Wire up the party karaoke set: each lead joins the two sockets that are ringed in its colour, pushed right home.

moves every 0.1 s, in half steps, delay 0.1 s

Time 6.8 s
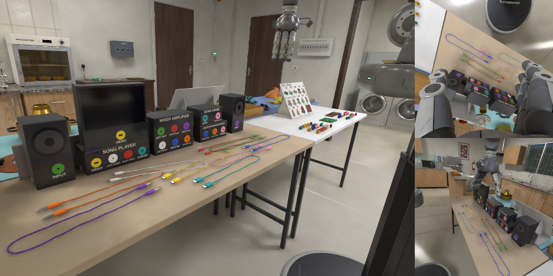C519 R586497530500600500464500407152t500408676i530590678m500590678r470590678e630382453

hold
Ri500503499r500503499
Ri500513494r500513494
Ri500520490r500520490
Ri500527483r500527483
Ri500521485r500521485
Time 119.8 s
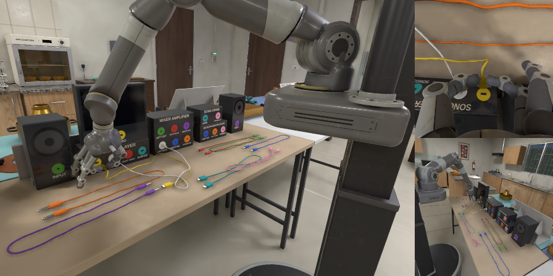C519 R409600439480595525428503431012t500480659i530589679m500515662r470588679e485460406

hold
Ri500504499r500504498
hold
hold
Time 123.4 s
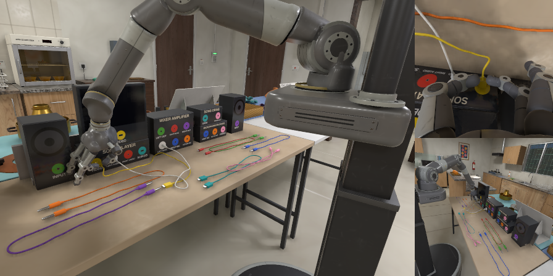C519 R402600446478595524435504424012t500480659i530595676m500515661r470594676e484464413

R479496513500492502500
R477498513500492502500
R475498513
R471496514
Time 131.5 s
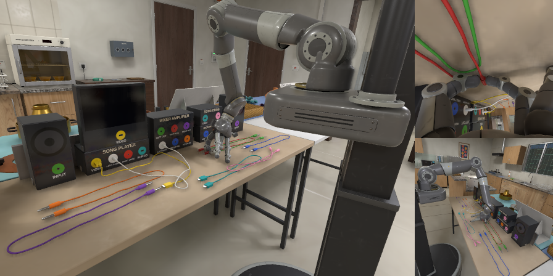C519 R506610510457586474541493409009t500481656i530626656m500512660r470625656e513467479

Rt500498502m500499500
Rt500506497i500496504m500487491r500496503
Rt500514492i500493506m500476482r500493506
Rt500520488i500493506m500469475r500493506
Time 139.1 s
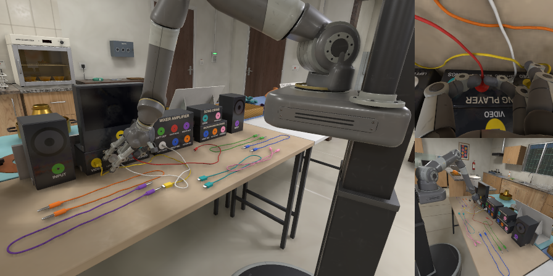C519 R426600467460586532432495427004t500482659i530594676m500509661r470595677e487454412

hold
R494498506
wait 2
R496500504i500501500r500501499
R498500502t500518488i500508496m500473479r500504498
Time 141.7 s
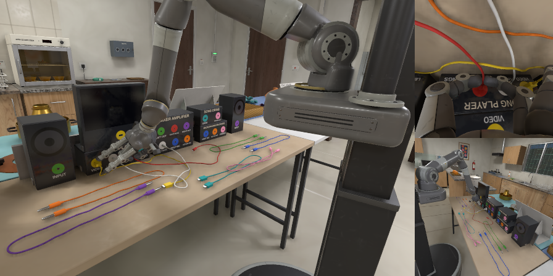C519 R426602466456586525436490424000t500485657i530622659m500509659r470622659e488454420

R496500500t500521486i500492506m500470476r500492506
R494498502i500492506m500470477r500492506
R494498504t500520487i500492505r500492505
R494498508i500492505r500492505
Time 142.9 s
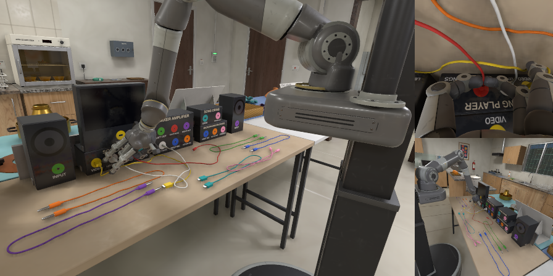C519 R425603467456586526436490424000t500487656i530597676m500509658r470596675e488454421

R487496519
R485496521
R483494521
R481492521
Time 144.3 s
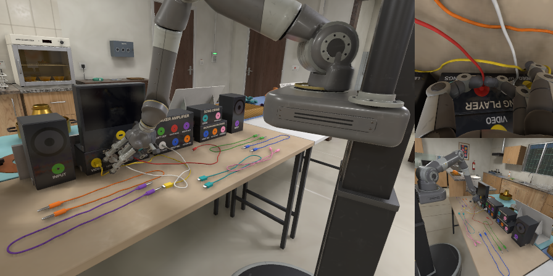C519 R425603468456586526436490424000t500487656i530595676m500509658r470595676e488454421

hold
R500500502t500516490i500502499m500474481r500502499
R502498502t500501499i500513493m500492493r500514493
R510490499t500484502i500519490m500516501r500522487
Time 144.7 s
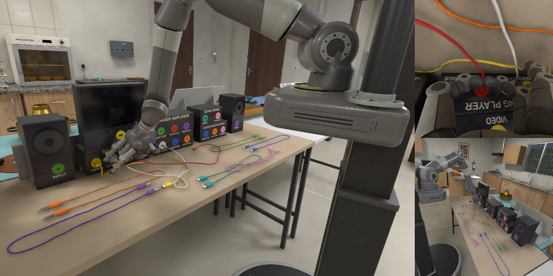C519 R425603468456586525436490424000t500487656i530596676m500509658r470595676e488454422

R526480499500502498500t500478503i500523486m500524502r500519488
R556466505496506494500t500478503i500517488m500526502r500516489
R577458512492508492500t500487502i500510491m500514501r500511491
R589462523489512491500m500504500
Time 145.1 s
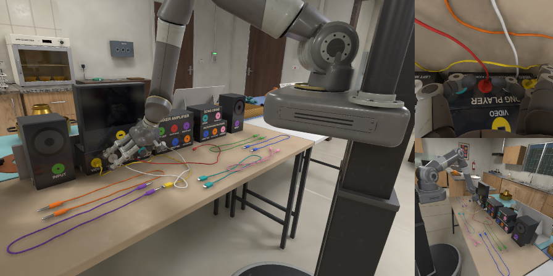C519 R431598468458587525435490425037t500469659i530620661m500529660r470618662e491448422

R594468533487514487500t500499500i500503497
R594472537487514487500t500500499r500501499
R593474543487514489500t500501499
R593476547487514489500
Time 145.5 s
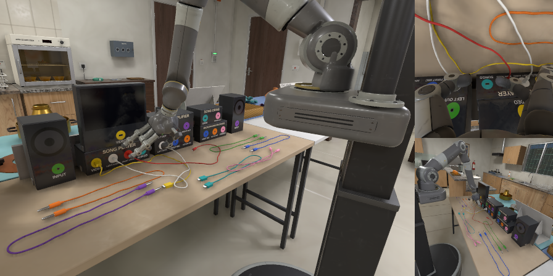C519 R452591474467592522427490433047t500464659i530621660m500534660r470625657e502436435

R593478549487514489500i500505496
R591482551489514491500
R591484555490514493500i500502498
R591486555490514493500
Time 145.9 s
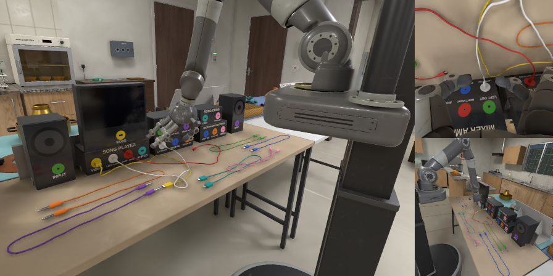C519 R472586485476596517419490442046t500464658i530624657m500534660r470625657e517428452

R590486559492514494500
R588488559492514494500
R586490559494514496500
R586492563496514498500
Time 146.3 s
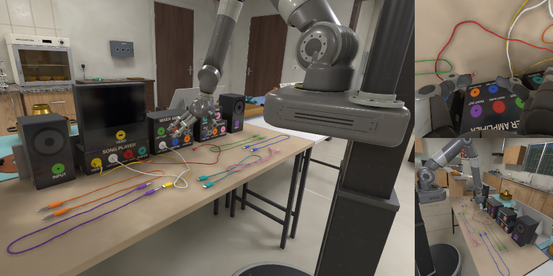C519 R493583497482598513413490451046t500464658i530624657m500534660r470625657e536425466

R586494563498514498500
R584496563498516498500
R582496565500516500500
R580498568502514500500
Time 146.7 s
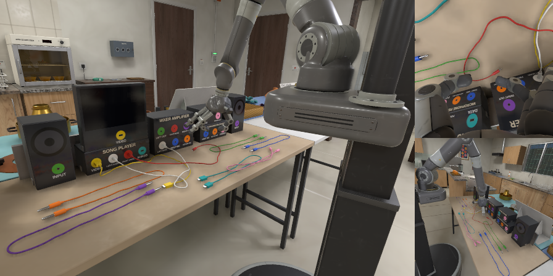C519 R512582511485598512408491462046t500464658i530624657m500534660r470625657e553424475

R580500568504514500500
R578502568506514502500
R578502570508514502500
R578504572508514502500
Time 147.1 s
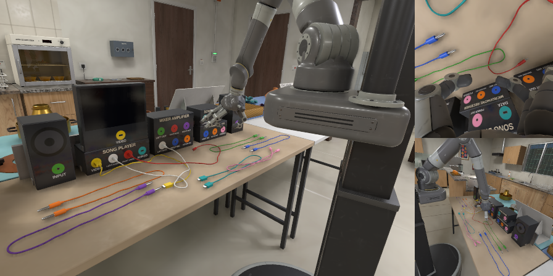C519 R529582527485598517405491471046t500464658i530624657m500534660r470625657e567426480

R574506572510514501500
R572508574512514501500
R572510574512514503500
R572512576514514503500
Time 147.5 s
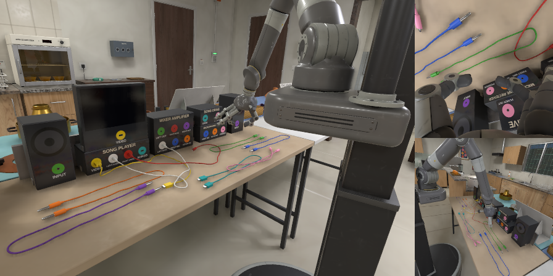C519 R546583543486596525402491481046t500464658i530624657m500534660r470625657e577430484

R568514576516514501500
R563518579518514501500
R559524579518514501500
R557532581518514499500
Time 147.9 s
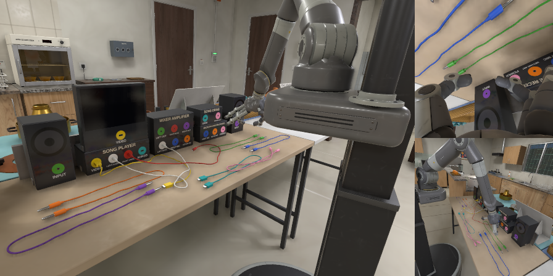C519 R562586561488592537401490491046t500464658i530624657m500534660r470625657e583436489

R549536579516514499500
R530538564514510499500
R517536545510506499500
R505526524506504500500
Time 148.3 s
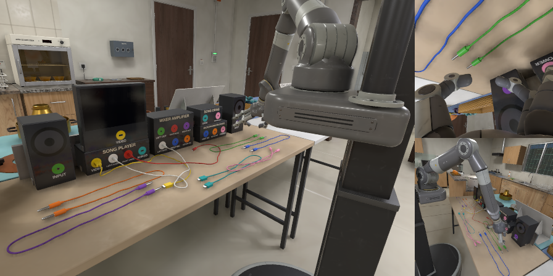C519 R572593576491588546400491499046t500464658i530624657m500534660r470625657e582448496

R501516510
R498508502
R498502500
hold
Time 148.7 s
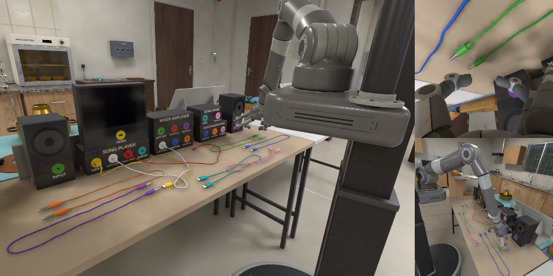C519 R573599581493586550400491501046t500464658i530624657m500534660r470625657e580452499

hold
hold
hold
hold
R507492490
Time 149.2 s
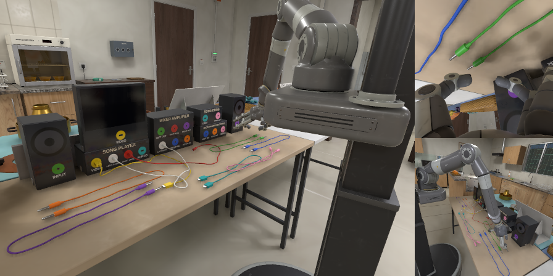C519 R573598581493586550400491501046t500464658i530624657m500534660r470625657e579452499

R515484481498502500500
R519480479492512500500
R519482479484522501500
R513486483480528503500
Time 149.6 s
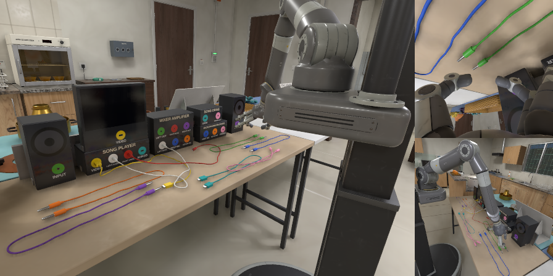C519 R577595577495588547401491508046t500464658i530624657m500534660r470625657e580449497

R511490487478530503500
R511490489478530503500
R511490489480530505500
R511490487482532507500
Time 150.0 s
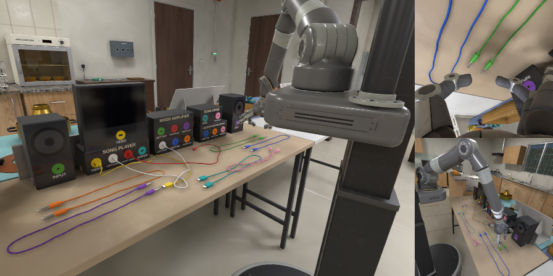C519 R580593574502595532406491531046t500464658i530624657m500534660r470625657e582446496

R513490485484534507500
R511488485488534507500
R511490485490534505500
R511490485494534502500
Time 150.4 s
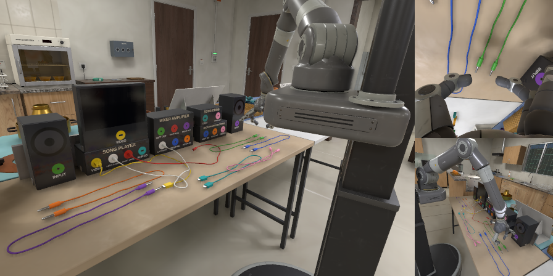C519 R582591571504598522418491556046t500464658i530624657m500534660r470625657e583445495

R509492487496534502500
R498500498500536500500
R488508509504536496500
R483512513506534492500
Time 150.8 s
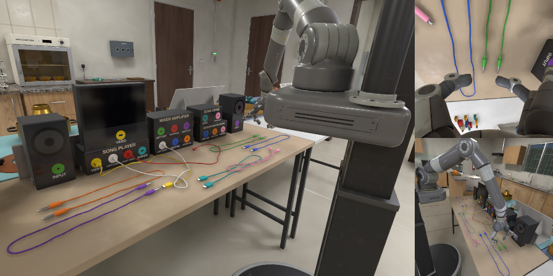C519 R583590569508598519436491577046t500464658i530624657m500534660r470625657e578445495

R485512513505534490500
R489512511507534488500
R489510513507532484500
R487510511507530482500
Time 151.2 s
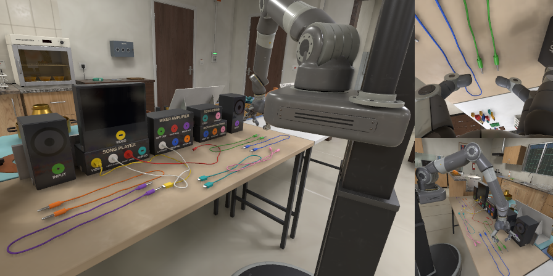C519 R581592572519596519456491589046t500464658i530624657m500534660r470625657e561449496

R485510511507528480500
R487510511507528478500
R489510513507528478500
R485512513505524480500
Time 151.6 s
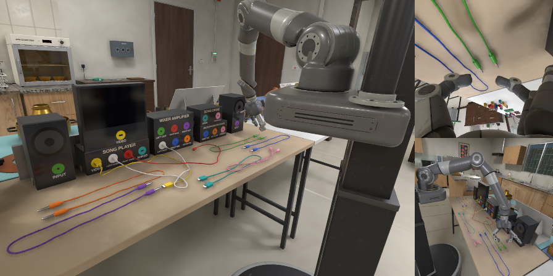C519 R578595575539591517479491597046t500464658i530624657m500534660r470625657e541460495

R483516515501518484500
R487514513502510492500
R490510509
R496504502
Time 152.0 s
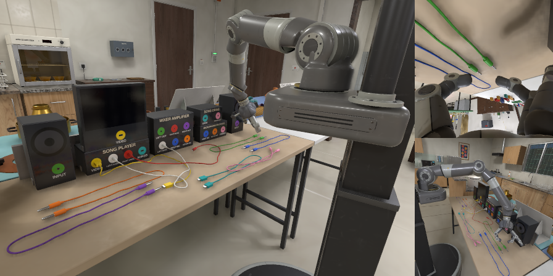C519 R575597577549586513490491599046t500464658i530624657m500534660r470625657e532472494

hold
R500502500
hold
hold
hold
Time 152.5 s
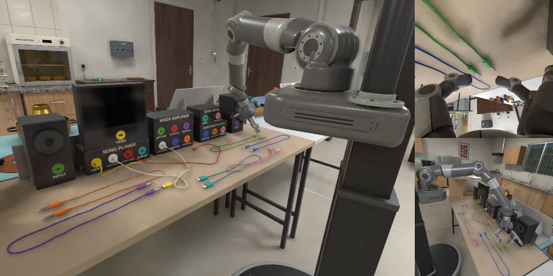C519 R575598578549586513490491599046t500464658i530624657m500534660r470625657e531473495

hold
hold
hold
R502498500
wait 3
R508492492
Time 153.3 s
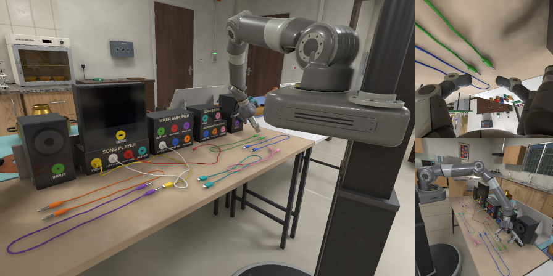C519 R575598578549586513489491599046t500464658i530624657m500534660r470625657e532473495

R517482483500498498500
R521478479500484500500
R521480481498470500500
R517482481498466500500
